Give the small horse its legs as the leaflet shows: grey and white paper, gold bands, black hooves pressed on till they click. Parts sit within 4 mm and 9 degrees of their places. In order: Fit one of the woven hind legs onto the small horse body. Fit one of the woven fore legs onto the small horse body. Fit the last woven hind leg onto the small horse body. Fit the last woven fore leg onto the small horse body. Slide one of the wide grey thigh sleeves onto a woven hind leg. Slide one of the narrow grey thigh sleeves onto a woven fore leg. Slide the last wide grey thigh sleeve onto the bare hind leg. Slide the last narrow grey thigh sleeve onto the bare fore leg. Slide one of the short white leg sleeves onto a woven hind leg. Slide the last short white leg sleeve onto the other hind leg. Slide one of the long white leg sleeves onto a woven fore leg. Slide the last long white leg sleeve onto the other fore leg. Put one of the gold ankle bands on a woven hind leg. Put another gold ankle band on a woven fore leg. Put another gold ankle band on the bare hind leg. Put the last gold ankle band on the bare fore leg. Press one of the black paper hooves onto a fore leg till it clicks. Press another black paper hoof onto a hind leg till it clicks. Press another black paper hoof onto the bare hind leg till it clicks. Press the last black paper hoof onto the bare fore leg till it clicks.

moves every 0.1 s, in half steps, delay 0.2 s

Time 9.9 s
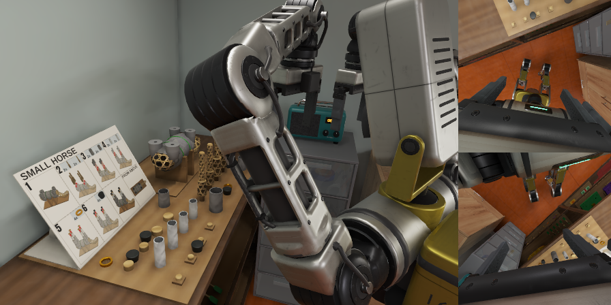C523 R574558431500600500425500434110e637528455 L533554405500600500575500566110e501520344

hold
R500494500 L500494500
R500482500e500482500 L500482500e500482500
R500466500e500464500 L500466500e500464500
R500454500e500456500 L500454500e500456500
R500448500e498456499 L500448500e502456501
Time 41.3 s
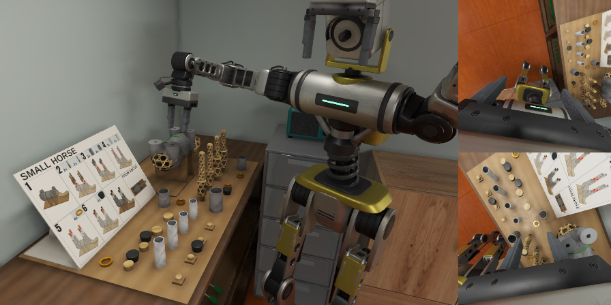C523 R460589500491598485415500552050e504554566 L553520414500600500429500570110e616486386

hold
hold
B500500502
L500500500 B500500510
B500500523
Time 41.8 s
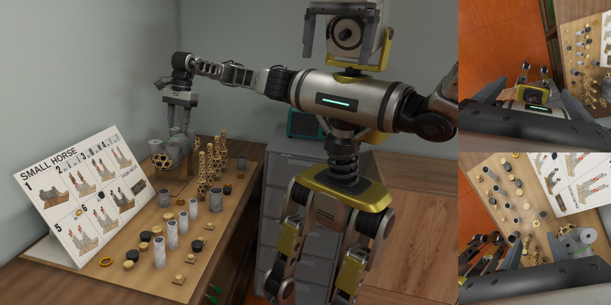C523 R460589500491598485415500552050e503554566 L553520414500600500429500570110e616486387

R499500498 B500500538
B500500551
R499500498 L501500498 B500500561
R499500498500498500500 B500500567
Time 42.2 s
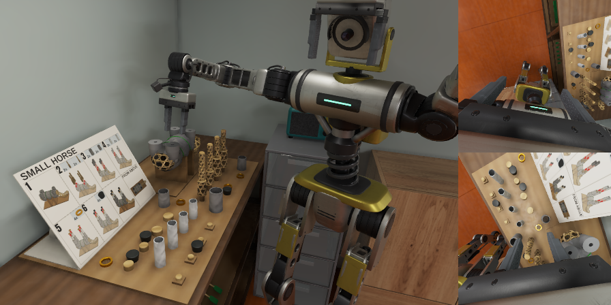C523 R458589489492598484410500544050e494554556 L558520411500600500423500564110e625486390

L502500499 B500500570
B500500569
B500500565
B500500557
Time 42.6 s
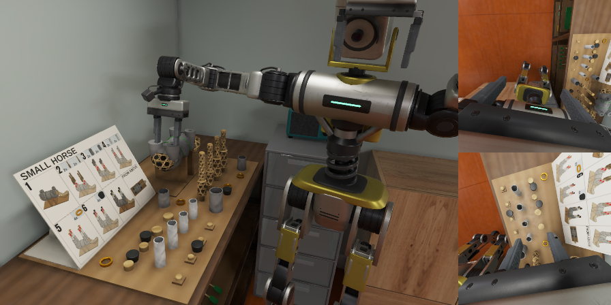C523 R457590461496598483403500524050e478554534 L571520405500600500412500547110e642486399

B500500546
B500500532
R501500502 L498500501 B500500517
B503500505
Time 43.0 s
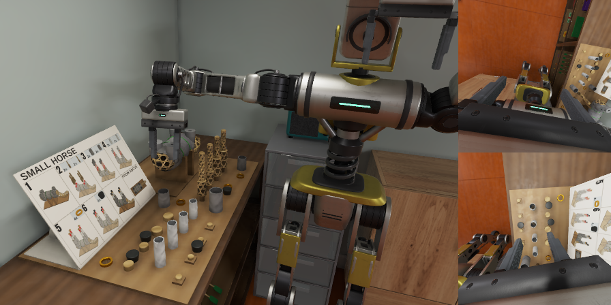C523 R461590439498598483400500508050e471554517 L583520403500600500405500532110e652486407

R499500502500502500500 B513500500
R498500501 L498500499 B527500499
B541500500
B551500500
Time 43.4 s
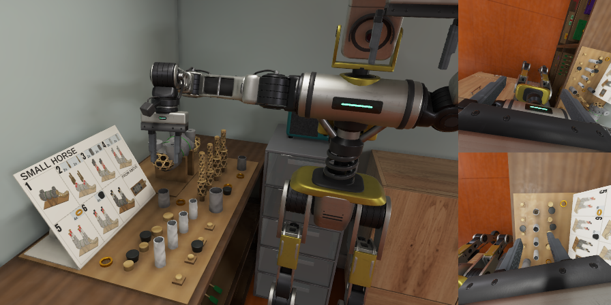C523 R460589435498598482400500507050e469554511 L583519401500600500405500530110e651486402

B558500500
B560500500
B559500501
B553500501
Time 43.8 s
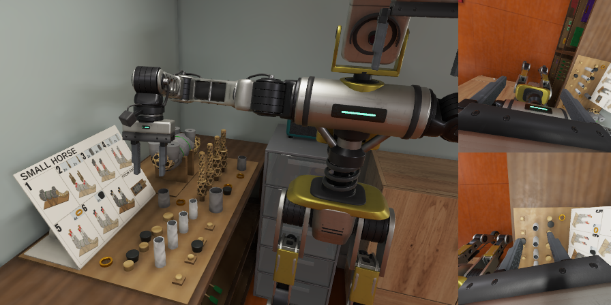C523 R453589412498598483400500507050e462554488 L575520378500600500405500530110e643486379

B545500500
B533500500
B520500500
B507500499
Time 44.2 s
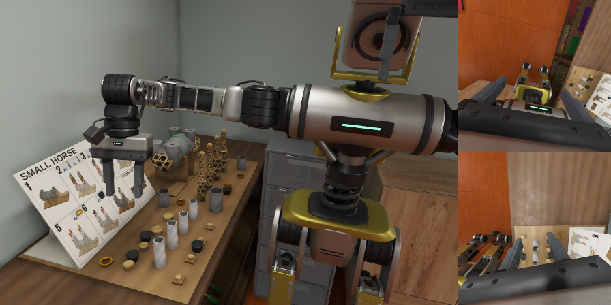C523 R447590391499599483400500507050e455554468 L569520356500600500405500530110e637486359

B500500494
B498500487
B499500478
B500500470
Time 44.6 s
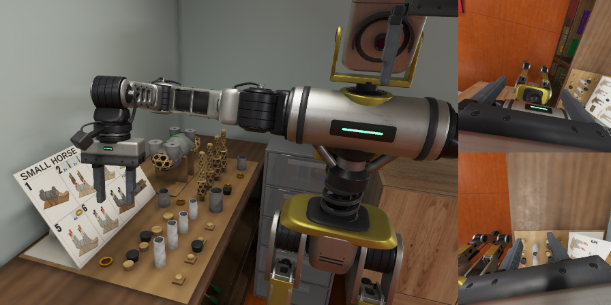C523 R445589390498599483400500508050e456554469 L567520354500600500405500531110e636486357

R499500502 B501500462
B501500455
L498500501 B501500448
B500500442
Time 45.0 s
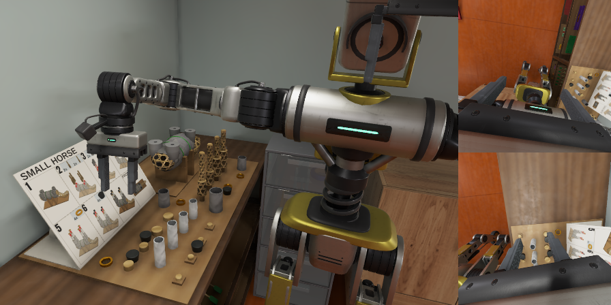C523 R443589403496598483402500518050e462554482 L560520355500600500409500541110e628486350

B500500437
B500500432
B500500427
B500500423
